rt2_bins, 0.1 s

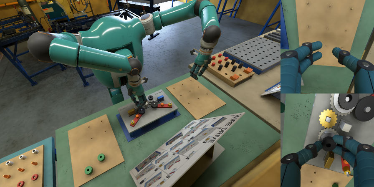R 400 -45 106, -1 -1 -100, 92 39 -2, 17, tips 0 -17 145, 12 18 146, -12 17 146. L 435 332 152, 0 1 -100, -5 100 1, 19, tips 0 19 145, 12 -18 147, -12 -18 147. Base. Camera 809 -193 650, -62 26 -74, 46 89 -7

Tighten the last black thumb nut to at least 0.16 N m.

0 128 129 128 129 128 84 250 128 128 128 128 128 128 128 128 128 128 128 128 128 128 128 216 128 128 128 128 128 128 128 128 128 128 128 128
